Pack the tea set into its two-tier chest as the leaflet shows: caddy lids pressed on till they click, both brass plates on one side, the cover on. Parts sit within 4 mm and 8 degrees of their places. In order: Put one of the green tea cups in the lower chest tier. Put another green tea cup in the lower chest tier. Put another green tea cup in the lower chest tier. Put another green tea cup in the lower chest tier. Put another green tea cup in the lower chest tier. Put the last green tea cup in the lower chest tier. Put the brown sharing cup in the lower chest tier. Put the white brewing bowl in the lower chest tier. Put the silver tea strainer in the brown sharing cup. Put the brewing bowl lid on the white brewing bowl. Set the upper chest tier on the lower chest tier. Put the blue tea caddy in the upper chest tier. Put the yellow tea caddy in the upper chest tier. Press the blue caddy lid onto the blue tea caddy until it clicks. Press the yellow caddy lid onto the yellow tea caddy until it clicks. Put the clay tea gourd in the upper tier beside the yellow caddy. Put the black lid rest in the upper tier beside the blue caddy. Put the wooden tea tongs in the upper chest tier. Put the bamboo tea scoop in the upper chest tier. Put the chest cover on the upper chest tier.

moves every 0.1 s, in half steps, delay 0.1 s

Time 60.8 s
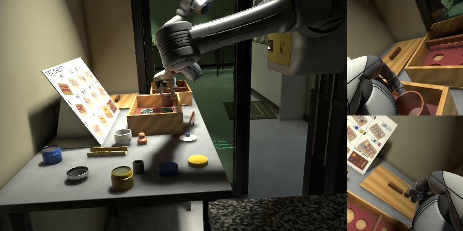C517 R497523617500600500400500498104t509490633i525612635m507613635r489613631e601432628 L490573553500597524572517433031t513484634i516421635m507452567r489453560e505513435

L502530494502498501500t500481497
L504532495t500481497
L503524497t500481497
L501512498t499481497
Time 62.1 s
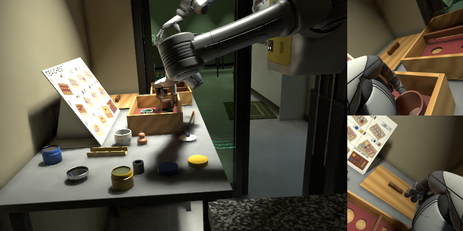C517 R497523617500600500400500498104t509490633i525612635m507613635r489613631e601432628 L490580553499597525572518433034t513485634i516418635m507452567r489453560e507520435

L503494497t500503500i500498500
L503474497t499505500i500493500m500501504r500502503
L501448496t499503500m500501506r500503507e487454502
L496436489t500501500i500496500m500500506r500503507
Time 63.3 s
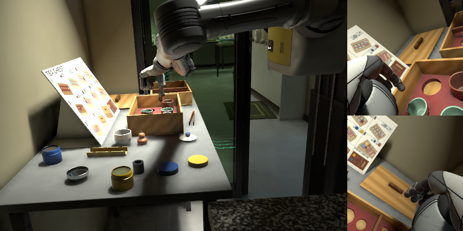C517 R496523617500600500400500498104t509490633i525612635m507613635r489613631e601432628 L476564520493598520575518436047t512492634i516406635m507453580r489457571e508500407

L457502394495496503500
L457502394495496503500
L457500394495496503500e530474438
Re498510509 L459500395495496503500e530472441
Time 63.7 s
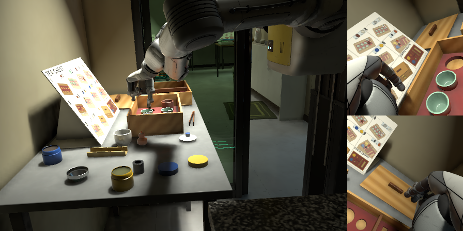C517 R496523617500600500400500498104t509490633i525612635m507613635r489613631e600432628 L466565498490598516576517437047t512492634i516406635m507453580r489457571e514496391

L459502395496496505500e533476444
L459508398496496505500
L461510402495496503500
L472522425495496503500
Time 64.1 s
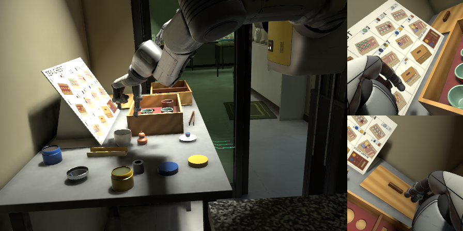C517 R497523617500600500400500498104t509490633i525612635m507613635r489613631e601432628 L457567476487598512577517439047t512492634i516406635m507453580r489457571e521492380

L483526453
L493518481
L498504493
hold
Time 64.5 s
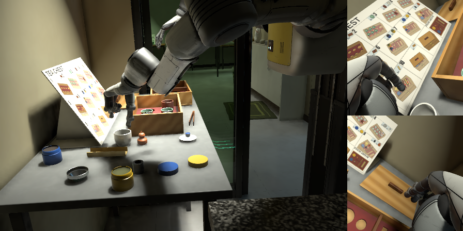C517 R496523617500600500400500498104t509490633i525612635m507613635r489613631e601432628 L454571470486598511578517439047t512492634i516406635m507453580r489457571e523494378

hold
L504514498
L504532498
L501546498
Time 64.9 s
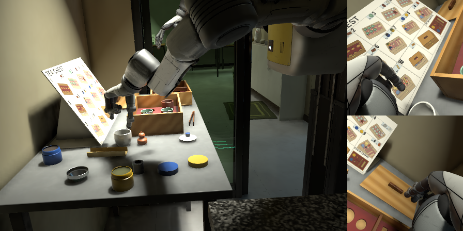C517 R497523617500600500400500498104t509490633i525612635m507613635r489613631e601432628 L454574470486599510578517439047t512492634i516406635m507453580r489457571e523498378

L500550500i500502500
L503542500t500497500i500506500
L504528498t501493500i500509500e500526506
L504514498t501490500i500511500e498512506
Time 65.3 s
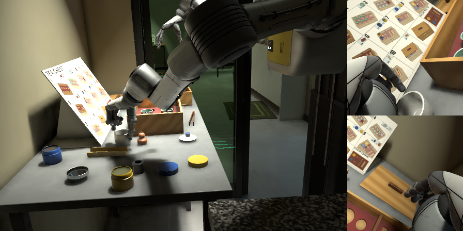C517 R496523617500600500400500498104t509490633i525612635m507613635r489613631e601432628 L454583470486599510578517439041t512490634i516411635m507453580r489457571e524505379

Lt501490500i500505500e497502503
L501500498t500501500i501501500
Lt499496499i501508499m500500499r500499499
Lt500490499i502515498m500500496r500500497
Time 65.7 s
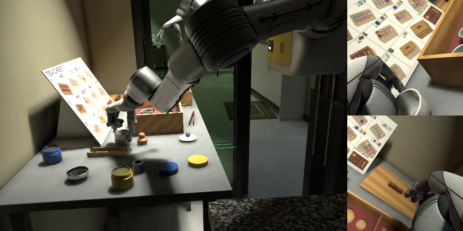C517 R497523617500600500400500498104t509490633i525612635m507613635r489613631e601433628 L454583470486598511578517439036t513486634i516415635m507453580r489457571e523505379

Lt500484498i501517498
L503496497t500484498i501515498m500500497r500500497
L503482497t501481498i501517498m500500497r500500497
L501462498t501481498m500500497r500500497
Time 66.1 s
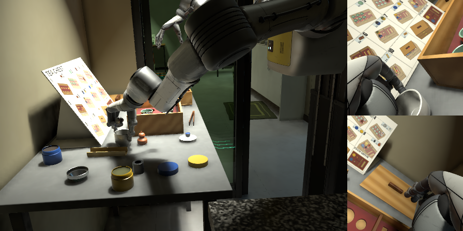C517 R496523617500600500400500498104t509490633i525612635m507613635r489613631e601433628 L454582470486598511578517439035t513486634i516417635m507453575r489456567e523504379

L502434504t501482497m500500497r500500497
L505414512t501482498i502517497m500500497r500499497
L506406529t501482498m500500497r500499497
L510414549t501482498m500500497r500499497e479436527
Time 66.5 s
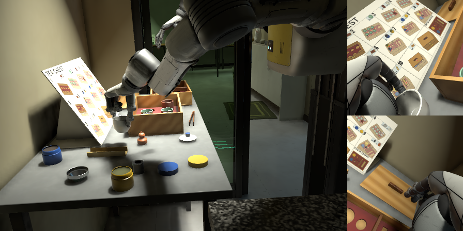C517 R497523617500600500400500498104t509490633i525612635m507613635r489613631e601432628 L455567473486598511578518440034t513485634i516417636m507452571r489456563e522492379

L514438573t501482498m500500497r500499498e468458546
L518464592t501482497m500499497e459482562
L518484604t501482497r500498499e454500574
L519496606t501482497e456516578
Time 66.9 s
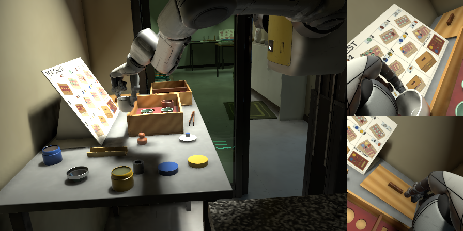C517 R496523617500600500400500498104t509490633i525612635m507613635r489613631e601432628 L458558491486599510578517439035t513485634i517417636m507452568r489454561e515487391

L520500608t501482498e458520585
L521504606t501482498e461522588
L520502605t501482498e465518592
L521504603t501482498e471516594
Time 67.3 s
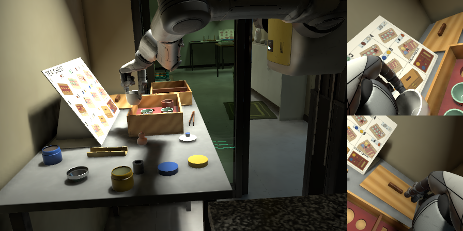C517 R496523617500600500400500498104t509490633i525612635m507613635r489613631e601432628 L461559514487599510578517440035t513486634i517417636m507451568r489453560e507491409

L521500606t501482498e476516598
L520502605t501482498e480518602
L520510605t501482498e488522599
L520518599t501482498e494528598
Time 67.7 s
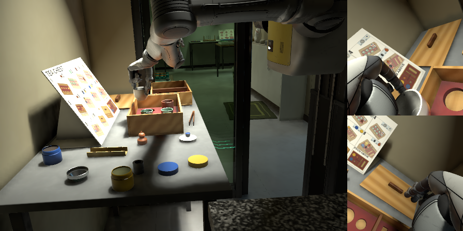C517 R496523617500600500400500498104t509490633i525612635m507613635r489613631e601432628 L465560537487599510578517439035t513486634i517417635m507451568r489453560e503494430

L517538584t501482498e500542585
L513554564t502482498e505552571
L508558536t502482498e507554543
L505548512t502482497e507544519
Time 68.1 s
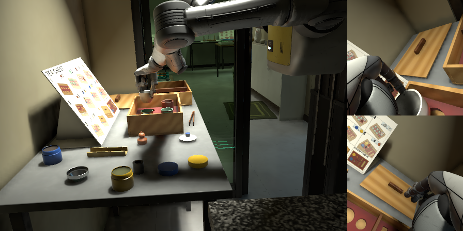C517 R496523617500600500400500498104t509490633i525612635m507613635r489613631e601432628 L468569552487599510578517439035t513486634i517417635m507451568r489453560e503500443

L503528500t502482498
Lt502482498
Lt502482498
Lt502482498
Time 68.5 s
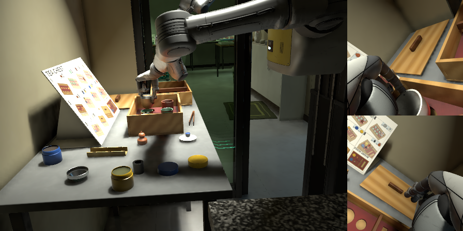C517 R497523617500600500400500498104t509490633i525612635m507613635r489613631e601432628 L468574553486598510578517439035t513486634i517417635m507451568r489453560e504506445

Lt502482498
hold
L501498496
hold
hold
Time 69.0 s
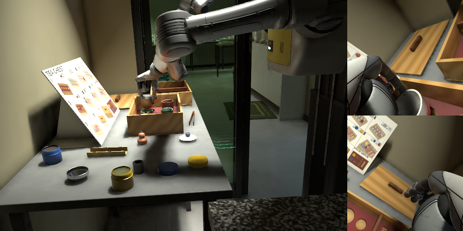C517 R496523617500600500400500498104t509490633i525612635m507613635r489613631e601432628 L468574552486598511578517440035t513486634i517417635m507451568r489453560e504506445

L503496497
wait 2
L501514498
L503530497
L503532497
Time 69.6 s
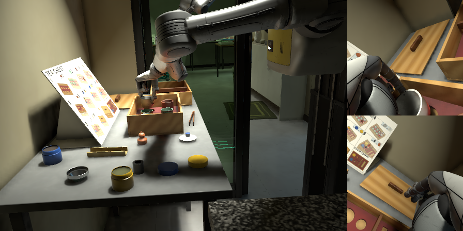C517 R497523617500600500400500498104t509490633i525612635m507613635r489613631e601432628 L468575552486598511578517439035t513486634i517417635m507451568r489453560e504507445

L501522498
L503512500
hold
hold
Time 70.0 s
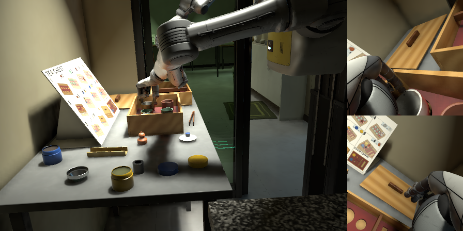C517 R496523617500600500400500498104t509490633i525612635m507613635r489613631e601432628 L468581552486599510578517439035t513486634i517417635m507451568r489453560e505512445

hold
L503498497t501491499i500508499
L503500497t500499500i500501500
Lt500501500i500499500
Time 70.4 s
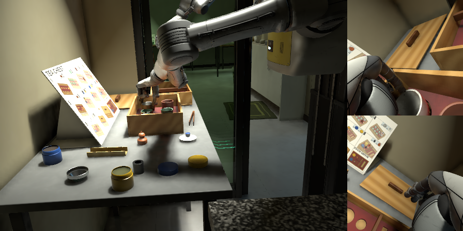C517 R496523617500600500400500498104t509490633i525612635m507613635r489613631e601432628 L468581552486598511578517439035t513486634i516417635m507451568r489453560e505512445

L501498498
Lt500501500i501500500
L501494498t500501500i500499500
L503472497t499505500i500495500m500500501e496476499
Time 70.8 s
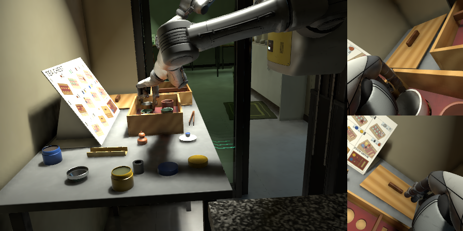C517 R496523617500600500400500498104t509490633i525612635m507613635r489613631e601432628 L468581552486598511578517439038t512488634i517415636m507451568r489453560e505512445

L501446496i499493500m500501506r500502505e492458501
L499430486500498500500t500503500i500495500m500502508r500503507e491444486
L495426469501496498500i500497500m500502508r500502508
L487440439501494496500m500500506r500501506
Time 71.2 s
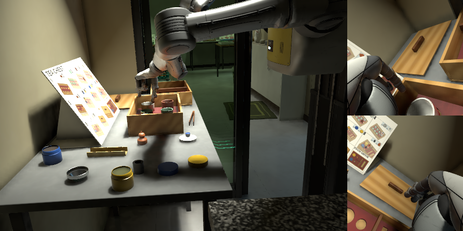C517 R497523617500600500400500498104t509490633i525612635m507613635r489613631e601432628 L467568549486598511579518441044t512492634i516408636m507454575r489456567e503501442

L480458411500490494500t500499500m500499504
L474476393500490494500m500499503r500500502e503470415
L474490387500490494500r500500501e508478412
L472500386501488493500e514488411
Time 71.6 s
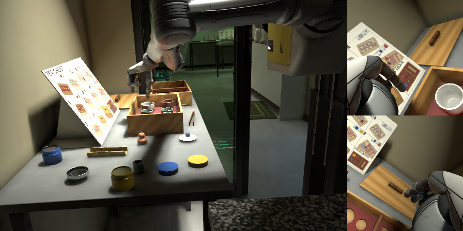C517 R496523617500600500400500498104t509490633i525612635m507613635r489613631e601432628 L462563529489599510583515446044t512491634i516408636m507453580r489456571e503495423

L472506386501488493500e519496411
L474508384501488493500e521494418
L474508384501488496500e526490419
L474508384501488496500
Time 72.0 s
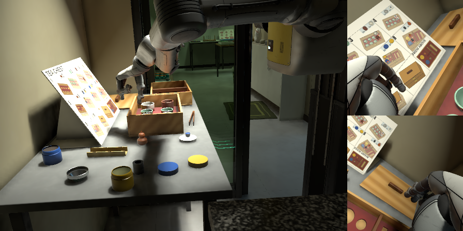C517 R496523617500600500400500498104t509490633i525612635m507613635r489613631e601432628 L456564505492599511588512454044t512491634i516408636m507453580r489456571e508494405

L472508386501488493500
L474504387501488493500
L474506387502488494500e534486437
L474508387502488494500e536486444
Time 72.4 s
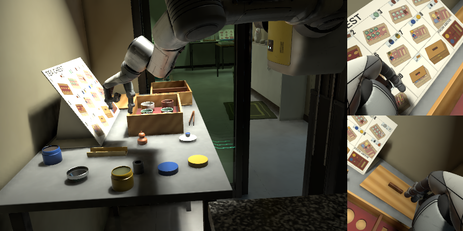C517 R496523617500600500400500498104t509490633i525612635m507613635r489613631e601432628 L450566481496599512592509462044t512491634i516408636m507453580r489456571e515492389

L472506386501488496500e533484447
L474508384501488496500e534486452
L474506384502488494500e534488455
L474508387502486494500e530486462
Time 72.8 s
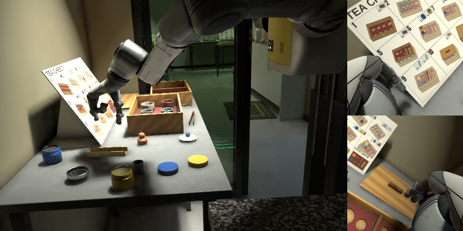C517 R497523617500600500400500498104t509490633i525612635m507613635r489613631e601432628 L444568457499599513595505470044t512491634i516408636m507453580r489456571e523489378

L474508387504486495500e526482470
L474508387503488497500e522486474
L472508386501488496500e521484479
L474516387502488494500e513488488
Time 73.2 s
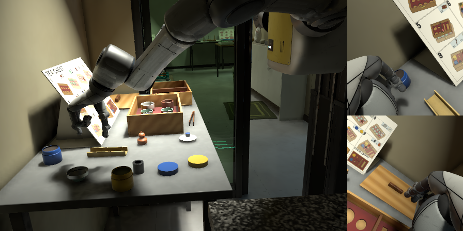C517 R497523617500600500400500498104t509490633i525612635m507613635r489613631e601432629 L438570433501599515598502480044t512491634i516408636m507453580r489456571e529485372

L476520394503488497500e509492492
L482520418501490498500e501500498
L489524445500494497500
L495518475
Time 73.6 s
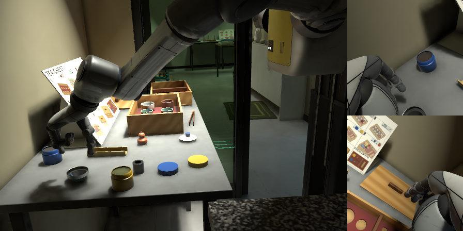C517 R497523617500600500400500498104t509490633i525612635m507613635r489613631e601432628 L434575416503598517599500486044t512491634i516408636m507453580r489456571e530485371

hold
L503500500
hold
hold
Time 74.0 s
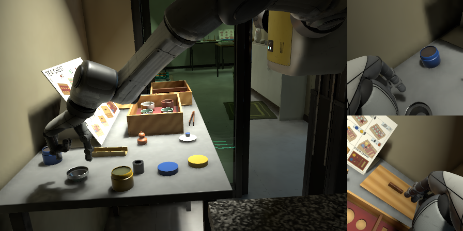C517 R496523617500600500400500498104t509490633i525612635m507613635r489613631e601432628 L433576415503599517599500486044t512491634i516408636m507453580r489456571e529485371

hold
L503498503
hold
hold
hold
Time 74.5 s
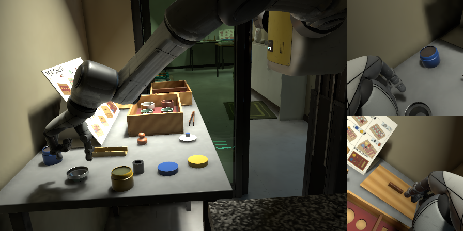C517 R496523617500600500400500498104t509490633i525612635m507613635r489613631e601432628 L433576415503599517599500486044t512491634i516408636m507453580r489456571e529485371

L504526501
L504552501502498501500
L503556500
L501544498i500501500
